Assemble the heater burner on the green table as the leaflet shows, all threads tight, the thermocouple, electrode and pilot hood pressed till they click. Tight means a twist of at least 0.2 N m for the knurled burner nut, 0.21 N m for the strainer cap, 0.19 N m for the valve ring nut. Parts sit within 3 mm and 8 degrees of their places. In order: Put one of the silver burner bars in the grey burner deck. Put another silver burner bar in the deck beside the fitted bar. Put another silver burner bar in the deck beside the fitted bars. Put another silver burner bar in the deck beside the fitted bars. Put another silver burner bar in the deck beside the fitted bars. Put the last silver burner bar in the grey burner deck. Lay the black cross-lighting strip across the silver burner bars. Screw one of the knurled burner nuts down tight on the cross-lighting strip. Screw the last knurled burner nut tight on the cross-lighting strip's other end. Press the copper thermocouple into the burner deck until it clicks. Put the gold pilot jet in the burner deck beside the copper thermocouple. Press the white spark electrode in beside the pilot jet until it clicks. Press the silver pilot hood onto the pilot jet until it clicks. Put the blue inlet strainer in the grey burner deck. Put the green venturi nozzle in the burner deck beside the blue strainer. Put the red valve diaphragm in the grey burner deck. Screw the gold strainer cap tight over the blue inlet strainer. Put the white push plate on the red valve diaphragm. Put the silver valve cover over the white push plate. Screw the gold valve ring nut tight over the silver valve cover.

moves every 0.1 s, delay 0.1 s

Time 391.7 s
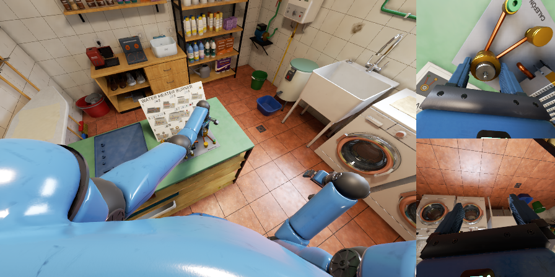C555 R624653297530590531429499571094e563652236 L495693398500600500434500425059e473619323

L499500501500558500500
L499500501500558500500
L499500502500559500500
L499500502499559500500
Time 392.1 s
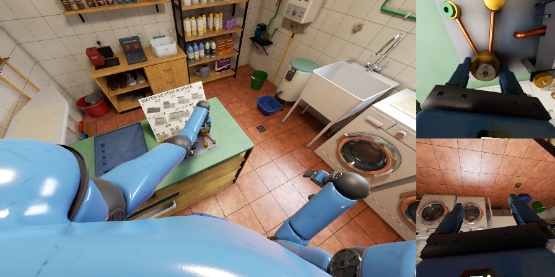C555 R624653297530590531429499571094e563652236 L495693398500600500400500492059e473619323

L500500502500559500500
L500500502500559500500
L500500501500558500500
L500500501500559499500
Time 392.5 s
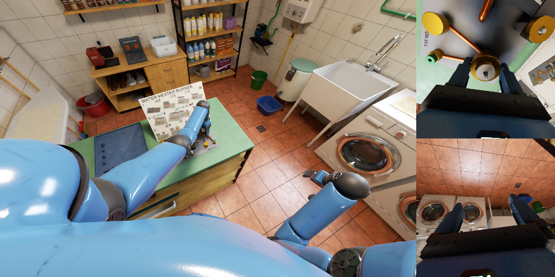C555 R624653297530590531429499571094e563652236 L495693398499600500440500580059e473619323

L501500501500559499500
L501500501500558500500
L501500501500558500500
L501500500500558500500
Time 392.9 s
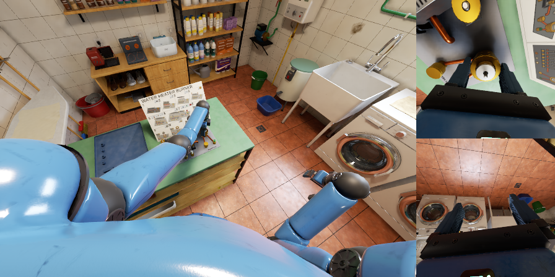C555 R624653297530590531429499571094e563652236 L495693398500600500524500597059e473619323

L501500500499559500500
L501500500499559500500
L500500500500558500500
L500500500500552500500
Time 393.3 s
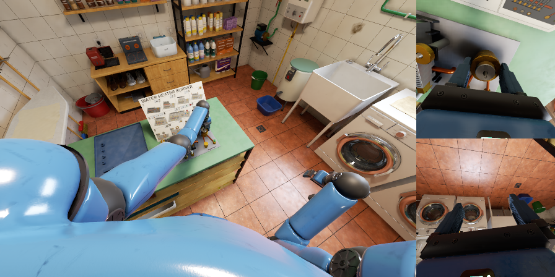C555 R624653297530590531429499571094e563652236 L495693399500600500590500543059e473619323

L500500499500544500500
L500499499500528500500
L500499499500511500500
hold
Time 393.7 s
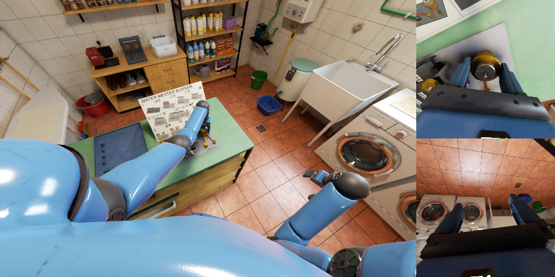C555 R624653297530590531429500571094e563652236 L495693398500600500599500490059e473619323

hold
L500499499500500500510
L500499499500500500508
hold
hold
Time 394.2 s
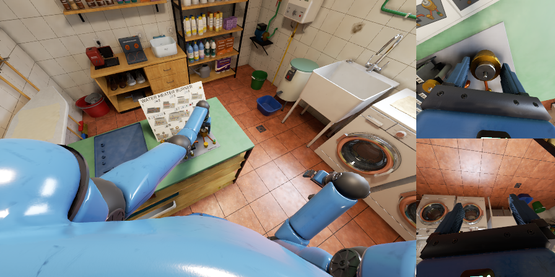C555 R624653297530590531429500571094e563652236 L495693398500600500599500489069e473619323

L500500500500494500500
L500500500500479500500
L500500501500464500500
L500500500500453500500
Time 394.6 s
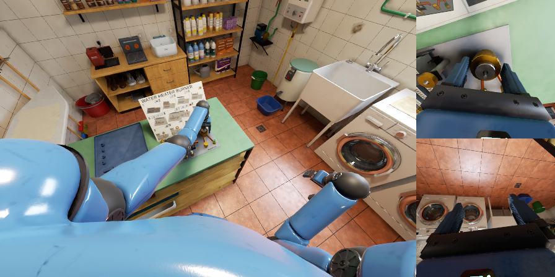C555 R624653297530590531429499571094e563652236 L495693398500600500600500503067e473619323

L500499500500446500500
L499500499500443500500
L500500500500442500500
L500500500500443500500
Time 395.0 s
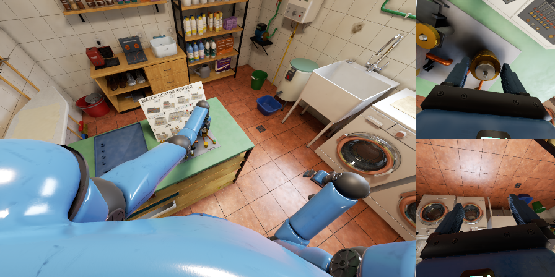C555 R624653297530590531429499571094e563652236 L495694398500600500560500580067e473619323

L500499500500443500500
L500499500500443500500
L500500500500443500500
L500500500500442500500
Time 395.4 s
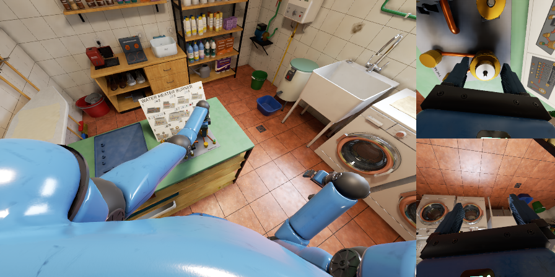C555 R624653297530590531429499571094e563652236 L495693399500600500477500597067e473619323

L500499499500443500500
L500499500500443500500
L500500500500443500500
L500500500500443500500
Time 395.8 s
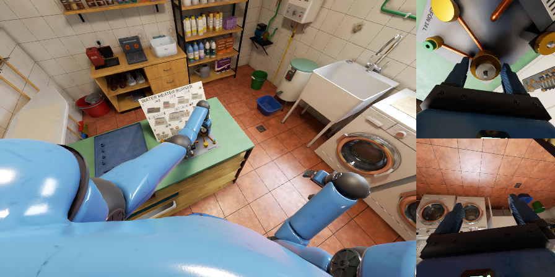C555 R624653297530590531429499571094e563652236 L495693399500600500411500545067e473619323

L500500499500445500500
L500499500500452500500
L500499500500464500500
L500500500500482500500
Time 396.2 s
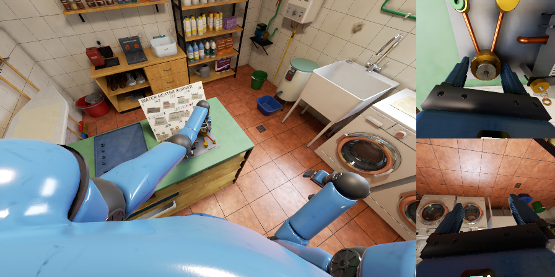C555 R624653297530590531429499571094e563652236 L495693399500600500405500470067e473618323

L499500499500495500500
hold
L500500500
hold
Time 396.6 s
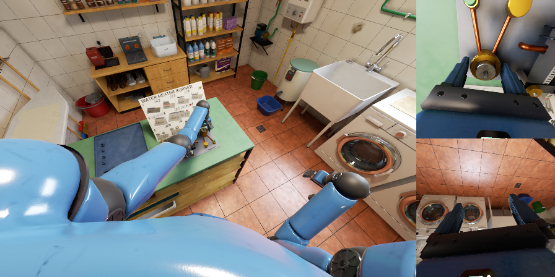C555 R624653297530590531429499571094e563652236 L495693398500600500408500461067e473619323

hold
L500500500500500500496
hold
hold
L500499499500500500496
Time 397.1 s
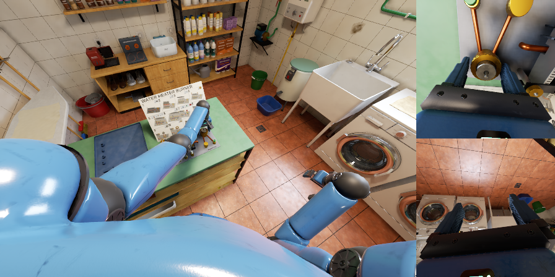C555 R624653297530590531429499571094e563652236 L495693399500600500408500461063e473618323

hold
L500500500500500499496
hold
L500499500500500500500
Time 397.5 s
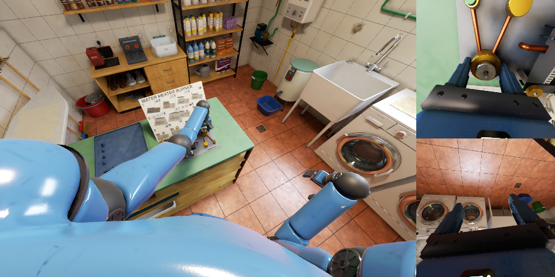C555 R624653297530590531429500571094e563652236 L495693398500600500408500461059e473619323

L500499500500506500500
L500500500500520500500
L500500500500535500500
L500500500500546500500
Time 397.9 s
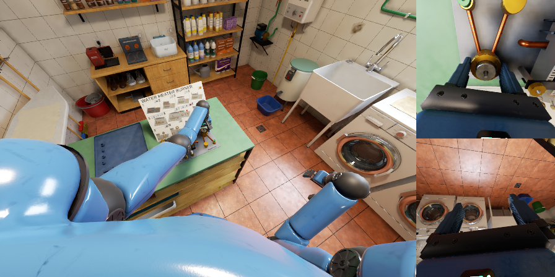C555 R624653297530590531429499571094e563652236 L495693398500600500403500474059e473618323

L500499500500553500500
L500499500500555500500
L500499500500556500500
L499499500500556500500
